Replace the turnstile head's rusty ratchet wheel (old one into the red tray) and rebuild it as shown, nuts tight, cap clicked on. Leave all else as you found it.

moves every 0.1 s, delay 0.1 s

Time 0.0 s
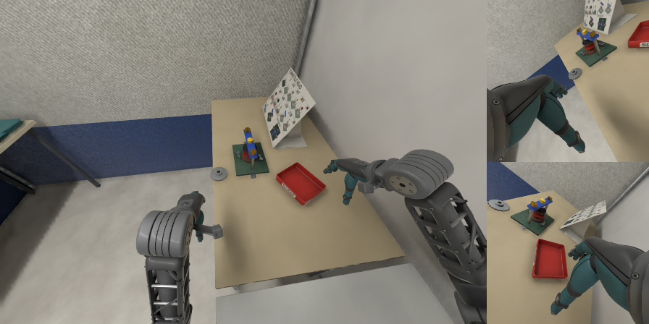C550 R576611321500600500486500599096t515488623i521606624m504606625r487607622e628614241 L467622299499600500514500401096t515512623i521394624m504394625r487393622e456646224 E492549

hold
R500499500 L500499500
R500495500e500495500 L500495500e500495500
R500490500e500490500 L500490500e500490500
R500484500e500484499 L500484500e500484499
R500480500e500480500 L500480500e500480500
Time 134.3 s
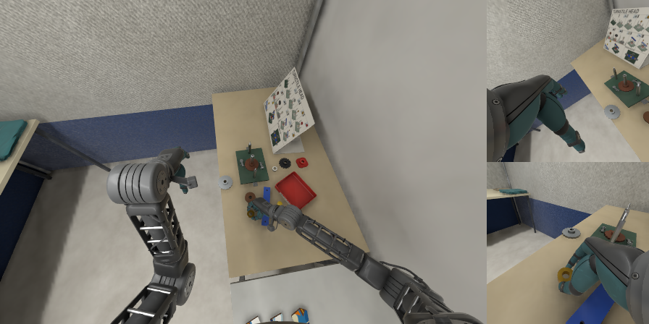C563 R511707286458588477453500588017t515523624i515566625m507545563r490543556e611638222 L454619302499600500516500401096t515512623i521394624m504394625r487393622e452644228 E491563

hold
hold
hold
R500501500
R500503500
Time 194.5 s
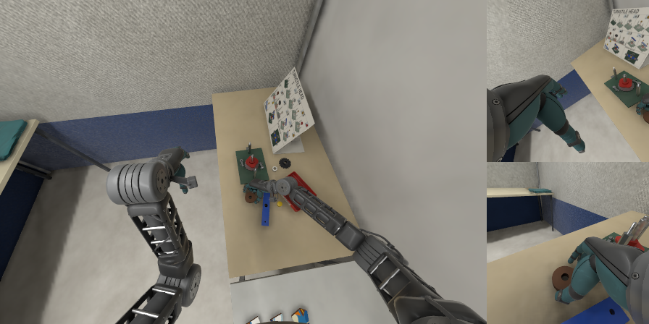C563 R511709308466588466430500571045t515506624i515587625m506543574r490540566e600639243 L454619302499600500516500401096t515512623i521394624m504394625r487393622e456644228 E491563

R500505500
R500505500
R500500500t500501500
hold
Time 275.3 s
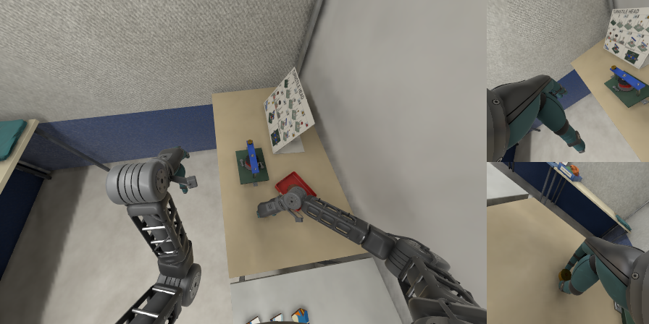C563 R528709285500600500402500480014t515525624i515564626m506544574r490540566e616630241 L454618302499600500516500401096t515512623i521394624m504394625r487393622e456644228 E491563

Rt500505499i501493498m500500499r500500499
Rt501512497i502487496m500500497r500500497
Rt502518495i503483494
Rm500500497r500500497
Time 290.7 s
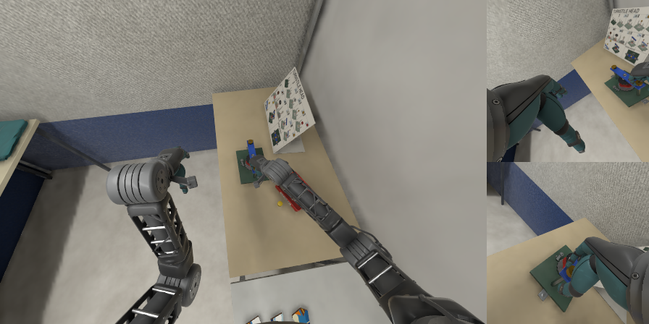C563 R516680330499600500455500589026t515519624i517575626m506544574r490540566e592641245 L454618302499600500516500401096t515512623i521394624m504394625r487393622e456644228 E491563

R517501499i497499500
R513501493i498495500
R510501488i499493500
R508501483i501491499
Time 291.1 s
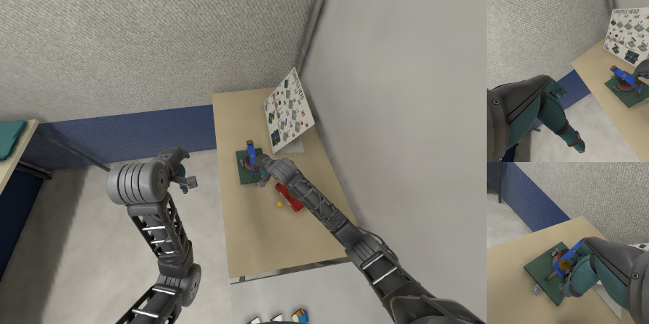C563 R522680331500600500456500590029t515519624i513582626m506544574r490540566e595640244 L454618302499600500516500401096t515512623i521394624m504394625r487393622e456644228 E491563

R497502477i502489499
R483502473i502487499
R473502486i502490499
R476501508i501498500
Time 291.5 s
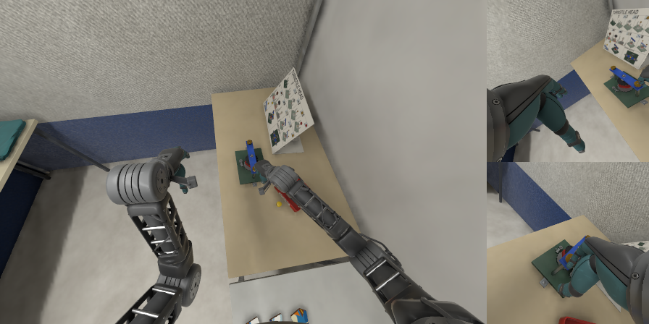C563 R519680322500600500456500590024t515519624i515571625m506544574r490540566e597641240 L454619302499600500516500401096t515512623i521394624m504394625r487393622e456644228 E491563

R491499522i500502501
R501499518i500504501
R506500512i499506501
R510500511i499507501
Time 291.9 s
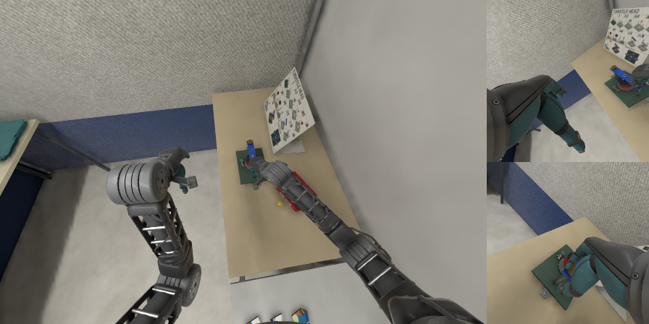C563 R515680328500600499455501589022t515519624i516569625m506544574r490540566e591642244 L454619302499600500516500401096t515512623i521394624m504394625r487393622e456644228 E491563

R513500511i498508501
R516500508i497506500e510496502
R515501500
R514501494i498497499
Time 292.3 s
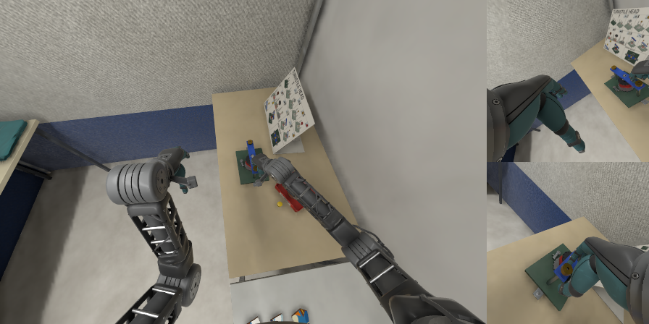C563 R519680332500600500455500589028t515519624i515580626m506544574r490540566e593641246 L454618302499600500516500401096t515512623i521394624m504394625r487393622e456644228 E491563

R512501488i499494499
R510501482i501492499
R497501476i502490500
R482501471i502489500
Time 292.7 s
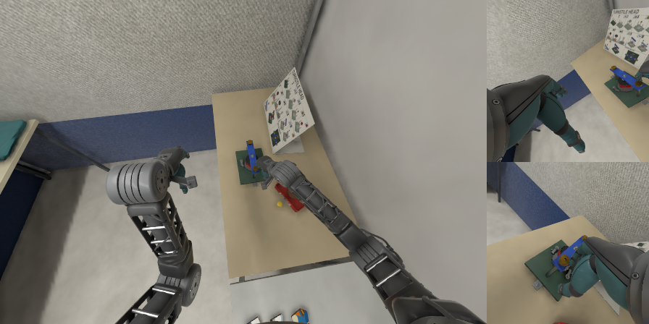C563 R524680328501600500456500590029t515519624i513581625m506544574r490540566e598640243 L455618303499600500516500401096t515512623i521394624m504394625r487393622e456644228 E491563

R469501483i502490500
R468501505i501498500
R484499522i500502500
R499500522
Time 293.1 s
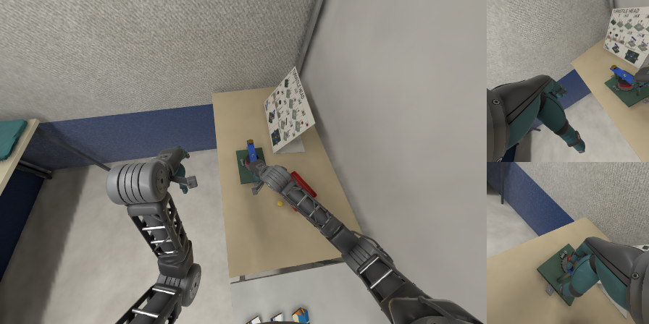C563 R514680325500600500456500590023t515519624i515571625m506544574r490540566e593642242 L454618303499600500516500401096t515512623i521394624m504394625r487393622e456644228 E491563

R508501514i500503500
R512500508
R514500505
R515500504
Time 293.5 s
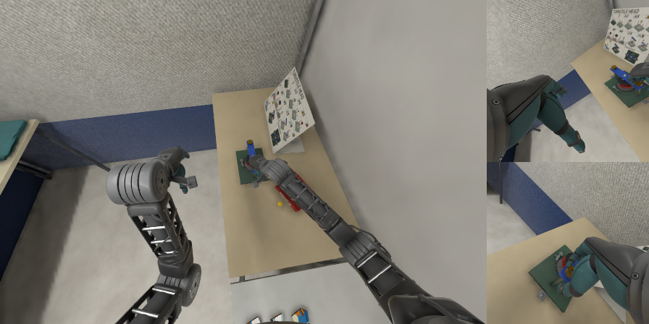C563 R516680330500600500455500589026t515519624i516576625m506544574r490540566e591641246 L454618302499600500516500401096t515512623i521394624m504394625r487393622e456644228 E491563

R517501501i499497500
R516501496i499494500
R514501488i499492500
R510502482i500489499
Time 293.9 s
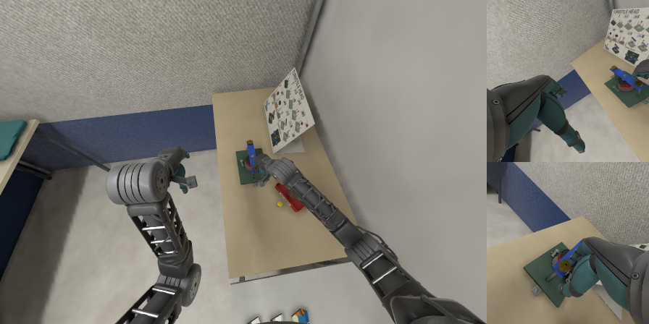C563 R521680331500600500455500590029t515519624i514582626m506544574r490540566e595640245 L454618302499600500516500401096t515512623i521394624m504394625r487393622e456644228 E491563

R498502475i501486499
R483502471i502486499
R470501483i502489499
R469501505i501498500
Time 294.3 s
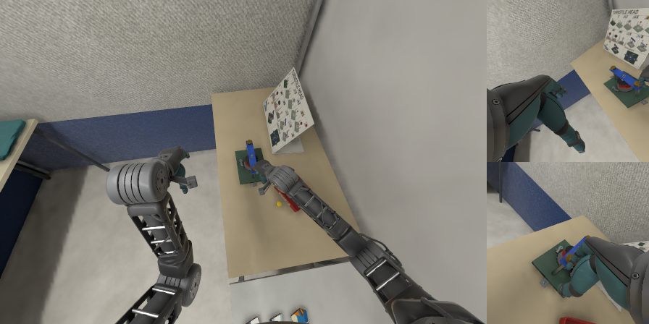C563 R519680322500600500456500590023t515519624i515570625m506544574r490540566e597641240 L454618302499600500516500401096t515512623i521394624m504394625r487393622e456644228 E491563

R484499522i500504500
R497499522i500506501
R508500514
R512500509i500503500
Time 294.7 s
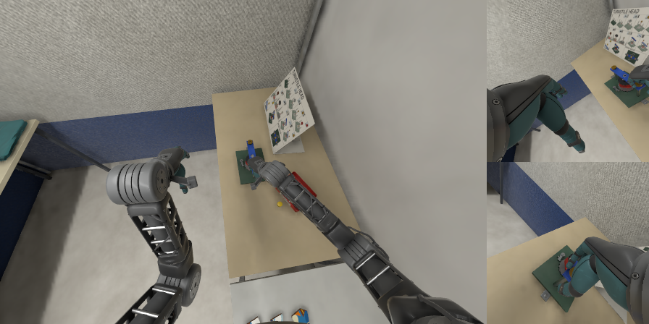C563 R514680329500600500456501590024t515519624i515572625m506544574r490540566e590642245 L454618302499600500516500401096t515512623i521394624m504394625r487393622e456644228 E491563

R514501505
R516501504
R518500502i498498500
R520500500i498496500
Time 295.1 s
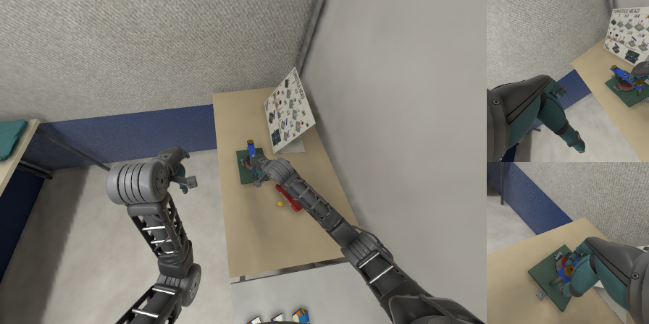C563 R517680331499600499455500589027t515519624i518579626m506544574r490540566e593641245 L454618302499600500516500401096t515512623i521394624m504394625r487393622e456644228 E491563

R519501502i497492499
R512502502i499489499
R493501507i500491499
R477499512
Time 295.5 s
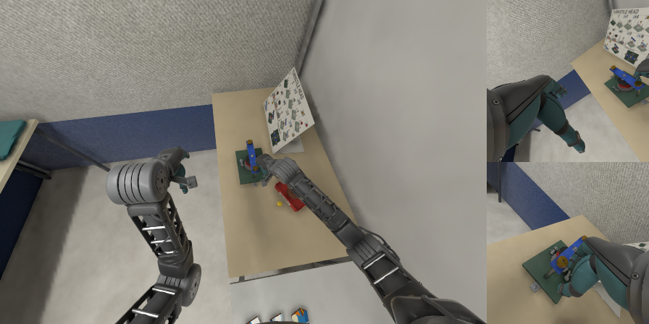C563 R523680332500600500455500590025t515519624i514574625m506544574r490540566e596640244 L454618302499600500516500401096t515512623i521394624m504394625r487393622e456644228 E491563

R475499510
hold
Ri500502500
Ri500503500
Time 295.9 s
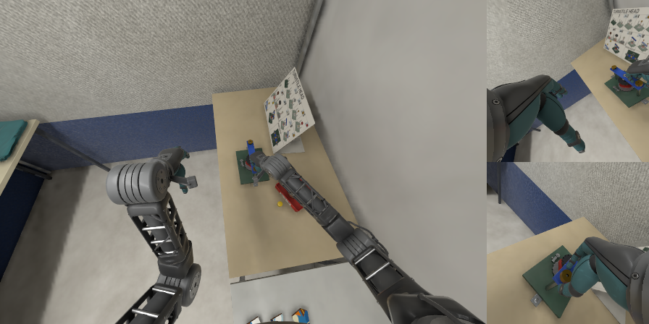C563 R516680335500600499456501590023t515519624i515570625m506544574r490540566e590641248 L454618302499600500516500401096t515512623i521394624m504394625r487393622e456644228 E491563

Ri500503500
Rt500505500i500496500
Ri500496500
Rt500505500
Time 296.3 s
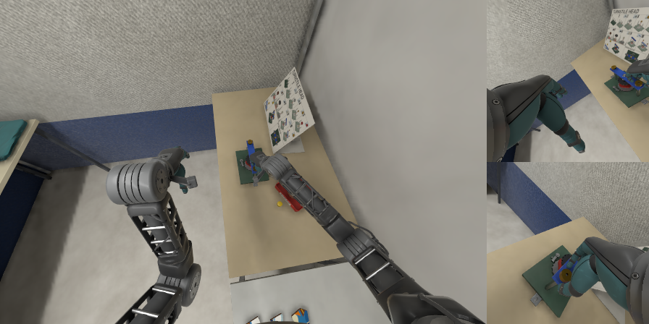C563 R516680335500600500456500590022t515521624i515571625m506544574r490540566e590641248 L454618302499600500516500401096t515512623i521394624m504394625r487393622e456644228 E491563

Rt500504500i500496500
Rt500504500
Rt500504500i500496500
Rt500504500i500496500
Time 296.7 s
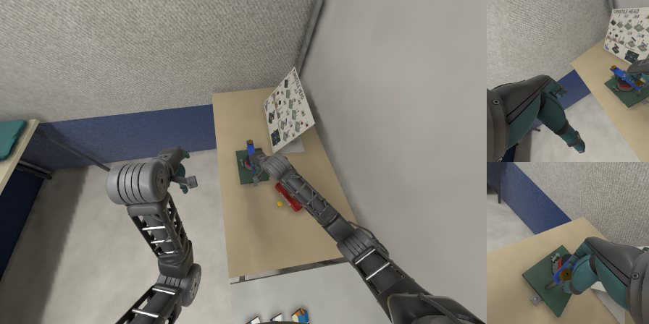C563 R516680335500600500456500590014t515526624i515567625m506544574r490540566e590641248 L454618302499600500516500401096t515512623i521394624m504394625r487393622e456644228 E491563

Rt500504500i500496500
Rt500501500i500501500
Rt500508498i501493498m500500499r500500499
Rt501518494i503484494m500500497r500500497
Rt502525491i504476491
R500500500500502500500m500500497r500500497
R500499501501508500500t502524491m500500497r500500497
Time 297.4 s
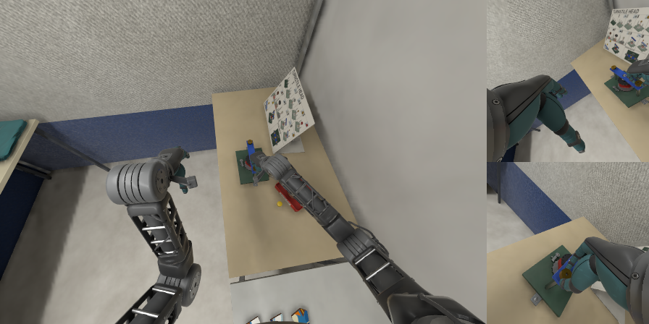C563 R516680335500600500456500590009t515530624i515564625m507544572r490540564e590641248 L454618302499600500516500401096t515512623i521394624m504394625r487393622e456644228 E491563

R499499501501513500500m500500497
R499499501500516500500m500500497r500500497
R500499501500516500500
R500499501500516500500m500500497r500501497
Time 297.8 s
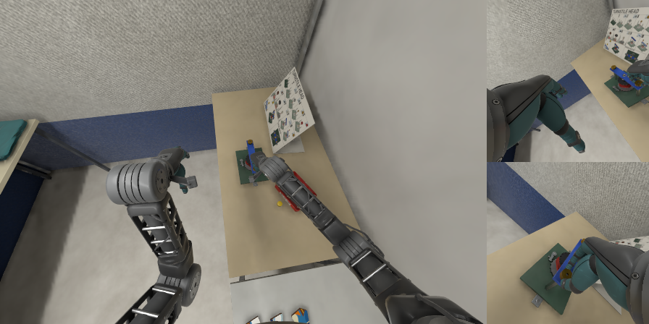C563 R516680335500600500469500595009t513530624i515564624m507544568r490541561e586642246 L454618302499600500516500401096t515512623i521394624m504394625r487393622e456644228 E491563

R501499501500516500500t507524491m500500497r500501497
R501499501500516500500
R501499501501514500500t509524491m500500497r500501498
R501499501501510499500e493501500
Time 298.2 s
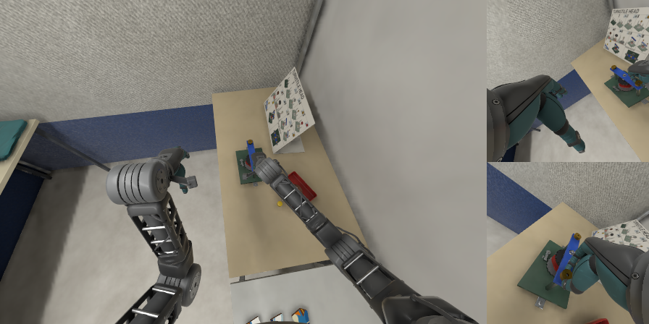C563 R516680335500600500491500600009t511530624i516563624m507544565r490542557e580645244 L454618302499600500516500401096t515512623i521394624m504394625r487393622e456644228 E491563

R501499500500507499500
R501499501500506500500t510525491i503479492m500501499r500501500
R501499500500506500500
R501499500500506500500
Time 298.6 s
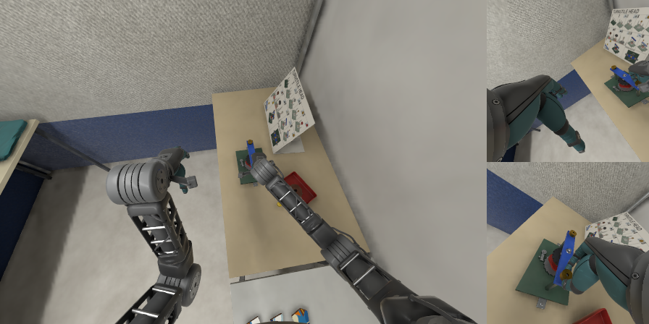C563 R516680335500600500502500600009t511530624i516563624m507544563r490542556e578645244 L454618302499600500516500401096t515512623i521394624m504394625r487393622e456644228 E491563

R500500501500499500500t511525491
hold
hold
Rt512525491i503480493
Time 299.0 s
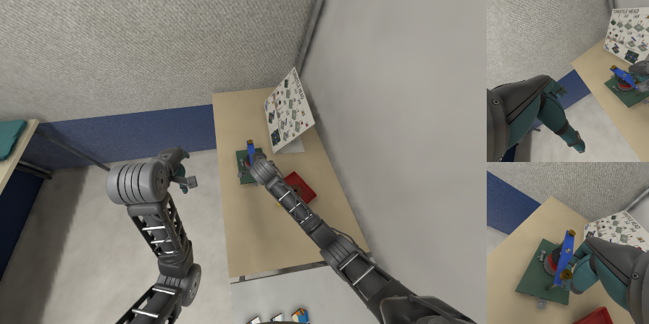C563 R516680335500600500503500600010t511529624i516563624m507545562r490543556e577645244 L454618302499600500516500401096t515512623i521394624m504394625r487393622e456644228 E491563

hold
Rt510521493i502484494
Rt504508498i501494498
Rt499499500i500501500
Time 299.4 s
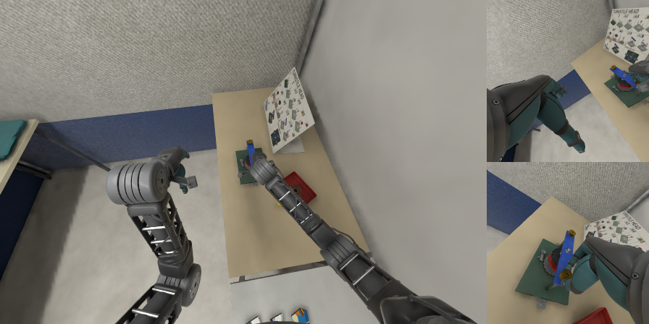C563 R516680335500600500502500600010t512529624i515563625m507545562r490543556e577645244 L454618302499600500516500401096t515512623i521394624m504394625r487393622e456644228 E491563

Rt500497500i500503500
R500500500t500496500i500505500
Rt503491500i500511500m500499505r500498504
Rt503492500i499508501m500499506r500499505
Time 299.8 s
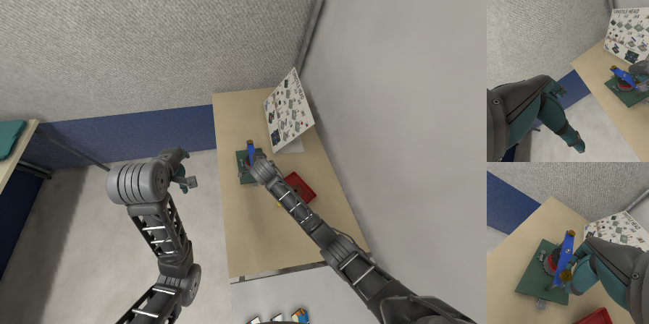C563 R516680335500600501503499600016t511525624i516567624m507545562r490543556e577645244 L454618302499600500516500401096t515512623i521394624m504394625r487393622e456644228 E491563

Rt503495500m499500507r500499505
Rm499500506r500499506
R500496499m500500505
R500491499m500500502r500499504
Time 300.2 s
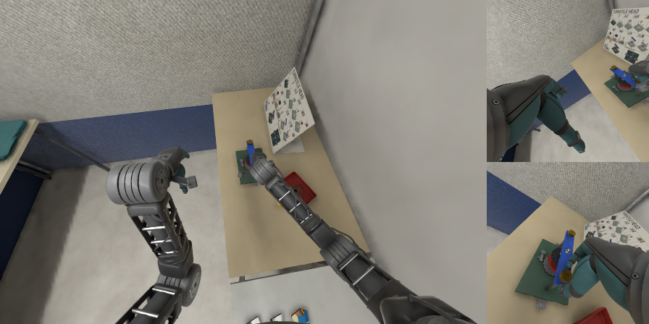C563 R516680335500600500503500600026t514519624i515574625m506544571r490541563e577645244 L454618302499600500516500401096t515512623i521394624m504394625r487393622e456644228 E491563

R500484500m500500502
R500479501m500500502
R502475499500499500500
R504475496500498500500
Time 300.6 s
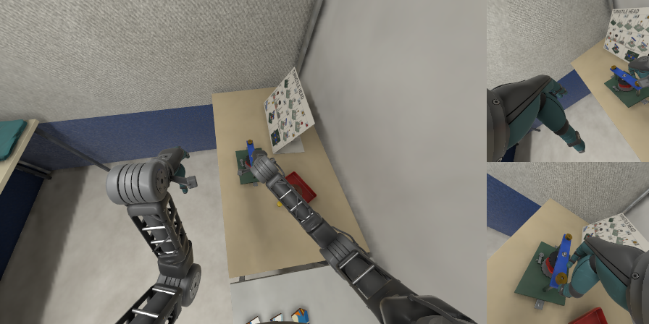C563 R516674335500600501503499600025t514519624i515574625m506544573r490540566e577645245 L454618302499600500516500401096t515512623i521394624m504394625r487393622e456644228 E491563

R509485490500494500500
R513498484500490500500
R519511478500486500500
R523518473500483500500
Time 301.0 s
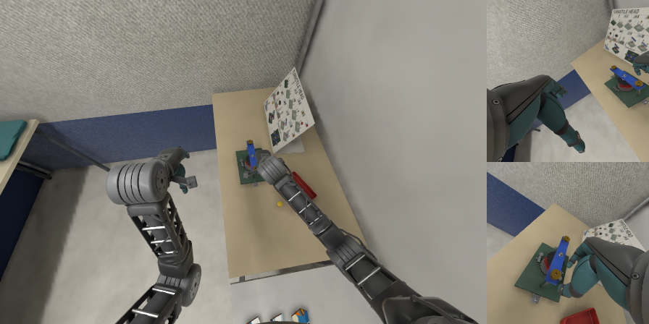C563 R520669330500600501493499600025t514519624i515574625m506544574r490540566e582645243 L454618302499600500516500401096t515512623i521394624m504394625r487393622e456644228 E491563

R525521471499481500500
R526521471499481500500
R525521471500481500500
R525522471500481500500e547479479
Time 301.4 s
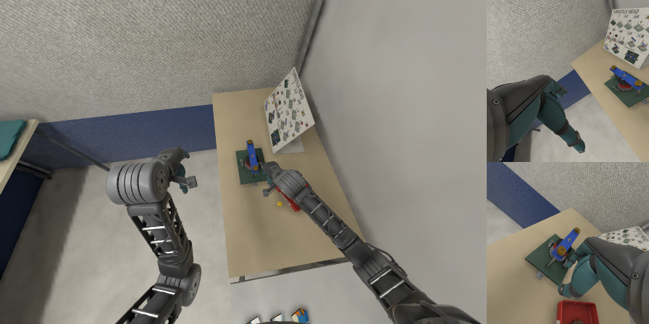C563 R530677319500600500468500595025t514519624i515574625m506544574r490540566e599642233 L454618302499600500516500401096t515512623i521394624m504394625r487393622e456644228 E491563

R525522471500481500500
R525522472499482500500
R524523472499482500500
R523525473499483500500
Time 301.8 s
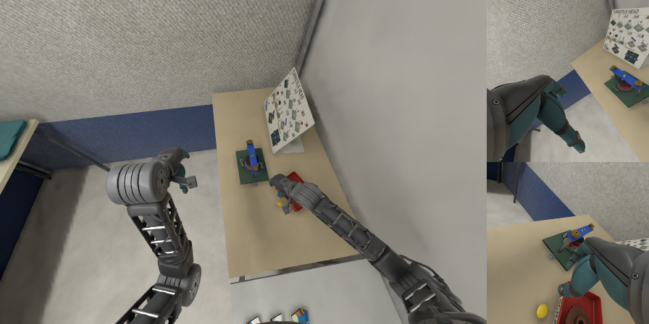C563 R541687306500600500442500582025t514519624i515574625m506544574r490540566e620630225 L454618302499600500516500401096t515512623i521394624m504394625r487393622e456644228 E491563

R519532478500486500500
R513537485500490500500
R506535492
R502527497500498500500
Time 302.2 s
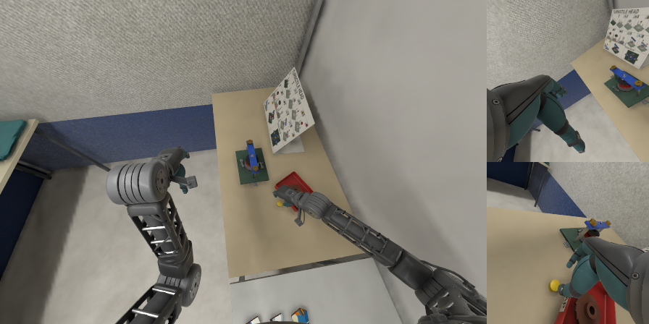C563 R546699300500600500431500572025t514519624i515574625m506544574r490540566e626625223 L454618302499600500516500401096t515512623i521394624m504394625r487393622e456644228 E491563

R500516499
hold
hold
hold
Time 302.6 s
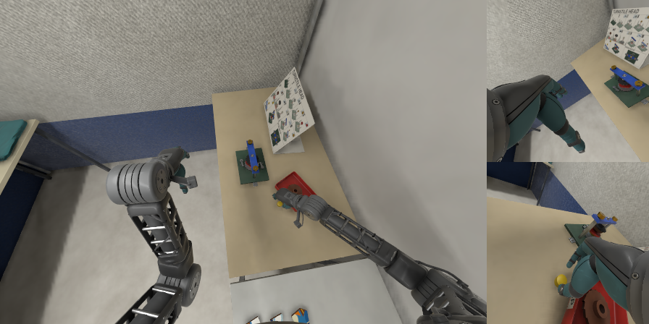C563 R547704299500600500430500572025t514519624i515574625m506544574r490540566e625627223 L454618302499600500516500401096t515512623i521394624m504394625r487393622e456644228 E491563

R501501500
R501503500
R501505500
R501505500
R501505499
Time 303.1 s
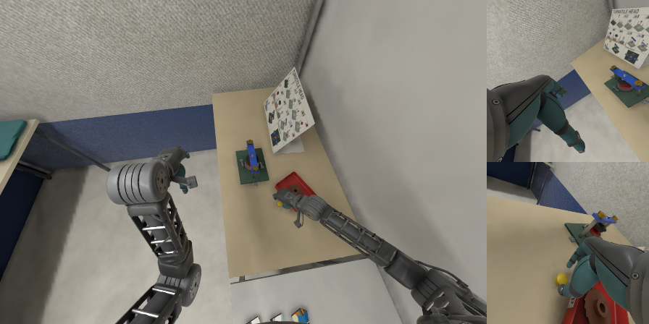C563 R547705299500600500430500572025t514519624i515574625m506544574r490540566e624627222 L454618302499600500516500401096t515512623i521394624m504394625r487393622e456644228 E491563

R502505499
R501506499
R501506500
R501505500
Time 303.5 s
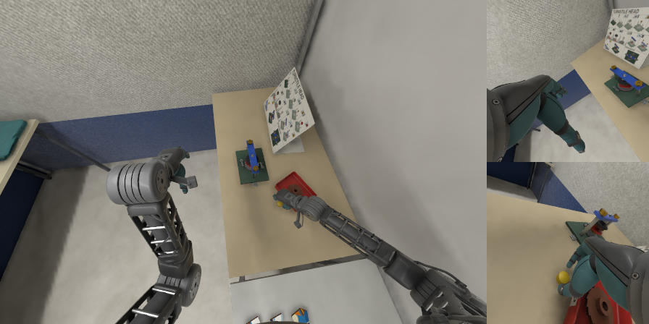C563 R548707299500600500430500572025t514519624i515574625m506544574r490540566e624627222 L454618302499600500516500401096t515512623i521394624m504394625r487393622e456644228 E491563

R501504500
R501504499
R500504500
R500505500
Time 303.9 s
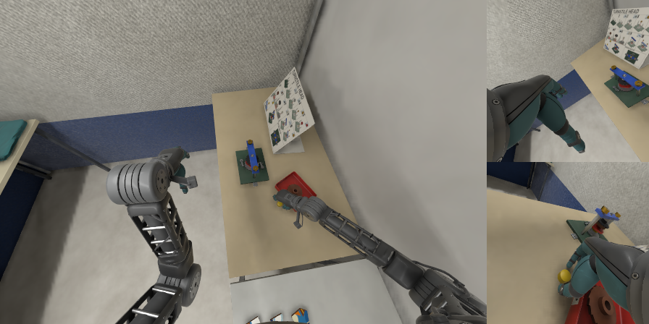C563 R548709299500600500430500572025t514519624i515574625m506544574r490540566e624628222 L454618302499600500516500401096t515512623i521394624m504394625r487393622e456644228 E491563

R500504500
R500500500i500501500
Rt501501500
hold
R500500500
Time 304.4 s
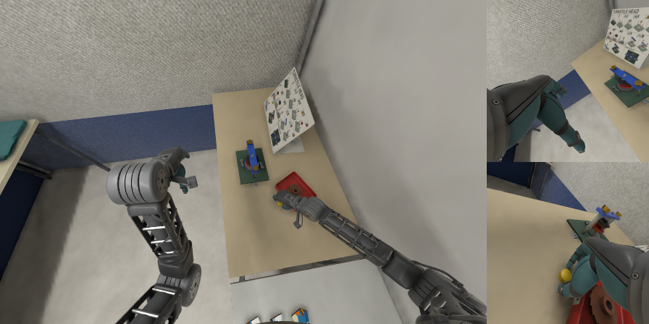C563 R548710299500600500430500572025t515519624i515574625m506544574r490540566e624628222 L454619302499600500516500401096t515512623i521394624m504394625r487393622e456644228 E491563

hold
hold
R500498500
R500497500
R500497500
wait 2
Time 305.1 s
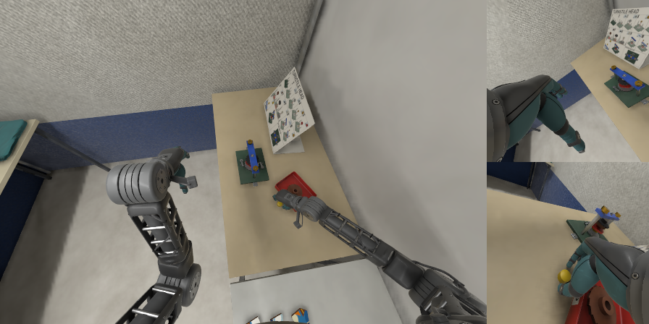C563 R548709299500600500430500572025t515519624i515574625m506544574r490540566e624628222 L454618302499600500516500401096t515512623i521394624m504394625r487393622e456644228 E491563

hold
Rt500504500i500495500
hold
Rt500504500i500495500
Rt500503500i500495500
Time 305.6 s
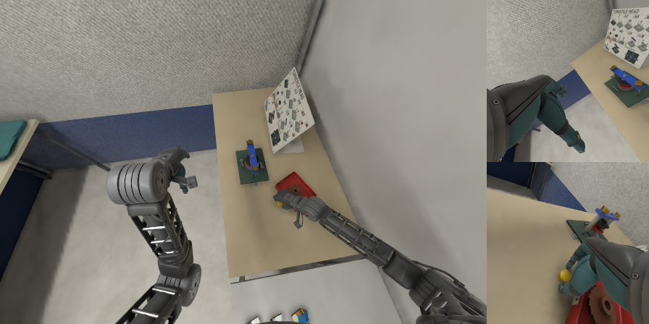C563 R548709299500600500430500572020t515522624i515570625m506544574r490540566e624628222 L454618302499600500516500401096t515512623i521394624m504394625r487393622e456644228 E491563

Rt500503500i500495500
Rt500503500i500495500
Rt499503500i500495500
Rt499503500i500495500
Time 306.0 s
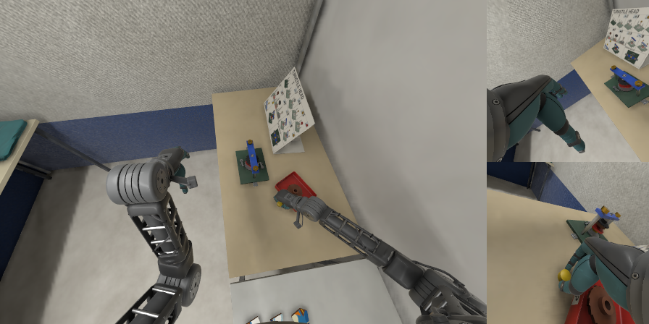C563 R548709299500600500430500572014t515526624i515565626m506544574r490540566e624628222 L454618302499600500516500401096t515512623i521394624m504394625r487393622e456644228 E491563

Rt500499500i500499499
Rt501506499i501493498m500500499r500500499
Rt502513497i502488496m500500497r500500497
Rt502518495i503484495
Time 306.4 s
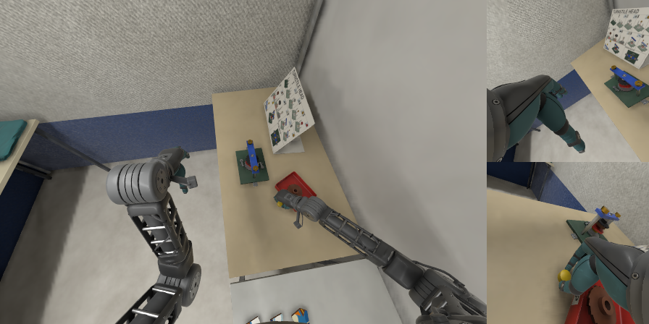C563 R548709299500600500430500572013t515526624i515563625m506544574r490540565e624628222 L454618302499600500516500401096t515512623i521394624m504394625r487393622e456644228 E491563

R500497500m500500497r500500497
R500491500i503484495m500500497r500500497
R500482500i502484495m500500497
R499473502m500500497r500500497
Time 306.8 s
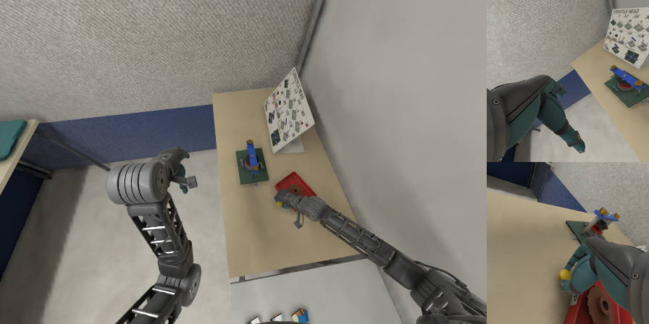C563 R548707299500600500430500572011t515527624i516563625m507544570r490540561e624627222 L454618302499600500516500401096t515512623i521394624m504394625r487393622e456644228 E491563

R495470509499501500500m500500497r500501497
R489473520500503500500
R483477531500504500500m500500497r500501497
R478477539500506500500
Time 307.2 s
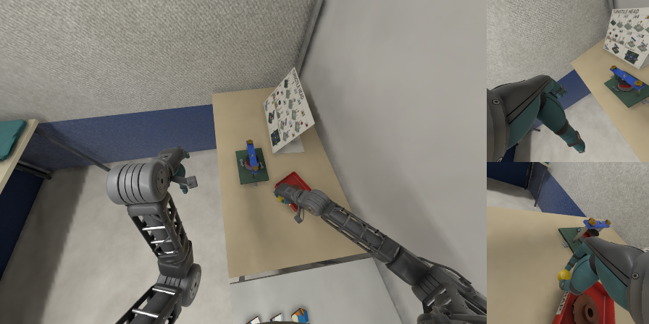C563 R545696304500600500432500573011t515527624i516563625m507544567r490541558e625626225 L454618302499600500516500401096t515512623i521394624m504394625r487393622e456644228 E491563

R476476544500507500500t502516496m500500497r500501498
R475475546500507500500
R475475546500506500500
R475475546500507500500
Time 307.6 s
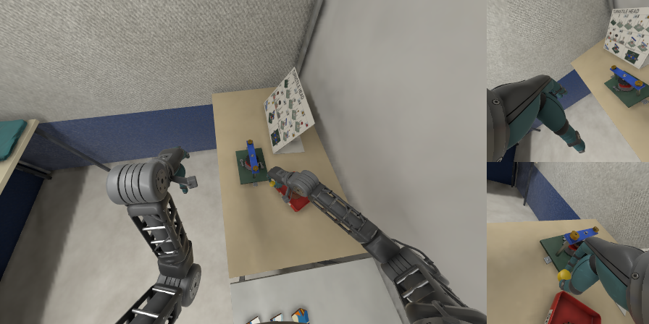C563 R536687321500600499439500579011t515527624i516563625m507544564r490542556e615633235 L454618302499600500516500401096t515512623i521394624m504394625r487393622e456644228 E491563

R475475546501507500500
R475476545501507500500
R475476545501507500500
R476476544500507500500
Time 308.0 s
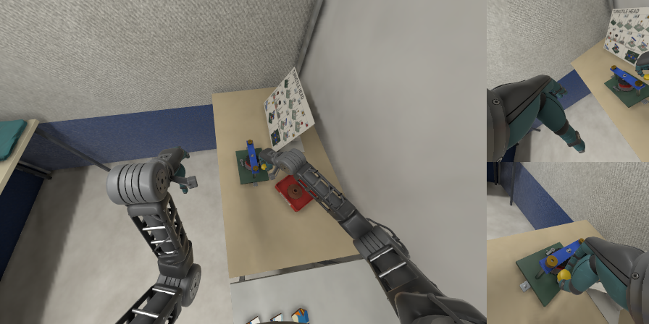C563 R526677340500600500447500585011t515527624i516563625m507544563r490542556e600636250 L454618302499600500516500401096t515512623i521394624m504394625r487393622e456644228 E491563

R478481539500506500500
R483490531500505500500
R488503521
R494513512501502500500
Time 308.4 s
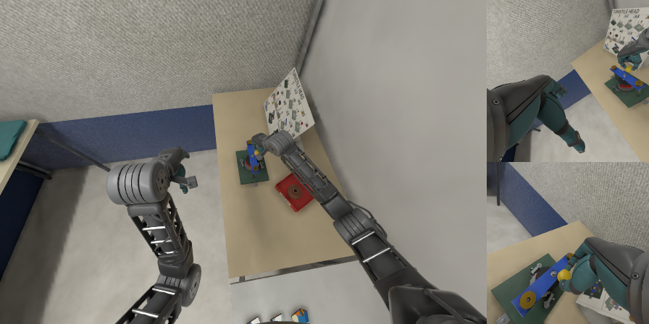C563 R517671354500600499453501589011t515527624i516563625m507544563r490542556e587633262 L454618302499600500516500401096t515512623i521394624m504394625r487393622e456644228 E491563

R497515505
R499510501
hold
hold
